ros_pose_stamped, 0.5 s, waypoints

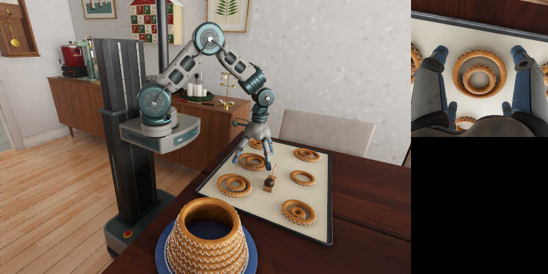R 465 125 40, 0 0 -100, 55 84 0, 160, tips 0 -94 157, 95 0 157, 0 95 156, -95 0 157. Base. Camera 684 -660 478, -46 78 -41, 85 52 4
pose: {position: {x: 0.4651, y: 0.1246, z: 0.0396}, orientation: {x: 0.284, y: 0.959, z: 0.000, w: 0.001}}
gripper: {position: 0.1604}
thumb: {thumb_x: 0.0000, thumb_y: -0.0945, thumb_z: 0.1567}
index: {index_x: 0.0950, index_y: 0.0000, index_z: 0.1566}
middle: {middle_x: 0.0000, middle_y: 0.0952, middle_z: 0.1564}
ring: {ring_x: -0.0948, ring_y: 0.0000, ring_z: 0.1568}
base: {forward: 0.0000, left: 0.0000, turn_left: 0.000}

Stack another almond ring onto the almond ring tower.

pose: {position: {x: 0.4649, y: 0.1245, z: 0.0252}, orientation: {x: 0.284, y: 0.959, z: 0.000, w: 0.001}}
gripper: {position: 0.1415}
thumb: {thumb_x: 0.0000, thumb_y: -0.0787, thumb_z: 0.1574}
index: {index_x: 0.0795, index_y: 0.0000, index_z: 0.1572}
middle: {middle_x: 0.0000, middle_y: 0.0797, middle_z: 0.1570}
ring: {ring_x: -0.0801, ring_y: 0.0000, ring_z: 0.1574}
base: {forward: 0.0001, left: 0.0000, turn_left: 0.000}
